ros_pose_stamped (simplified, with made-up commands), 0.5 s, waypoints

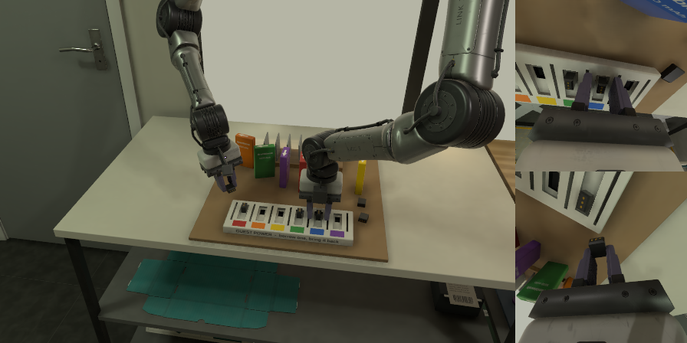R 187 -190 72, -9 14 -99, 88 -46 -15, 19. L 129 46 46, 0 0 -100, -42 91 0, 30. Base. Camera 888 405 692, -69 -49 -54, -57 82 -1
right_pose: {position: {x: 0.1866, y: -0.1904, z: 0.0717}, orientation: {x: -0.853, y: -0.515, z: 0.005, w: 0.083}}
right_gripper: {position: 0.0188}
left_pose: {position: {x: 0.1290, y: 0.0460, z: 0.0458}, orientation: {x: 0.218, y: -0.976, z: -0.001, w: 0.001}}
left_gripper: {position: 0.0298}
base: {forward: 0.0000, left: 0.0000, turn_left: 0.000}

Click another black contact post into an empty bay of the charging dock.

right_pose: {position: {x: 0.1767, y: -0.0591, z: 0.0890}, orientation: {x: -0.651, y: -0.718, z: -0.056, w: 0.241}}
right_gripper: {position: 0.0000}
left_pose: {position: {x: 0.1305, y: 0.0660, z: 0.0953}, orientation: {x: 0.245, y: -0.959, z: 0.132, w: -0.050}}
